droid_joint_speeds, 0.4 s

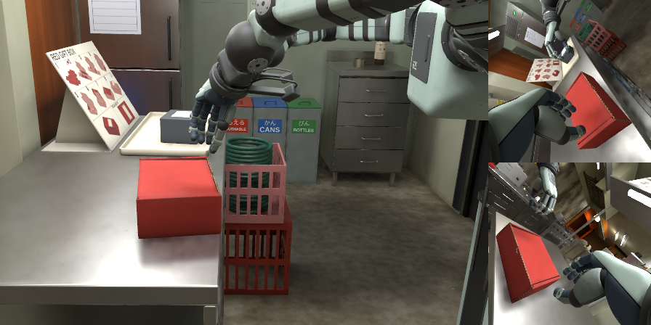R joints 87 49 86 114 23 18 -86, 535 -42 1020, 29 30 -91, 62 67 42, 26, tips 13 20 104, 17 59 106, 4 59 105, -11 60 102. L joints 128 61 46 113 30 -10 -101, 505 214 1023, 23 2 -97, -45 89 -9, 27, tips 13 -20 104, 18 -59 106, 3 -59 105, -11 -60 102. Torso joints 776. Base. Camera 365 985 1244, 10 -94 -31, -99 -11 2

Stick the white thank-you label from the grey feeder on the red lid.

[0.00, 0.00, 0.00, 0.00, 0.00, 0.00, 0.00, 0.67, 0.000, 0.000, 0.000, 0.000, 0.000, 0.000, 0.000, 0.000, 0.000, 0.000, 0.000, 0.000, 0.00, 0.00, 0.00, 0.00, 0.00, 0.00, 0.00, 0.66, 0.000, 0.000, 0.000, 0.000, 0.000, 0.000, 0.000, 0.000, 0.000, 0.000, 0.000, 0.000, 0.000, -0.039, 0.027, -0.083]
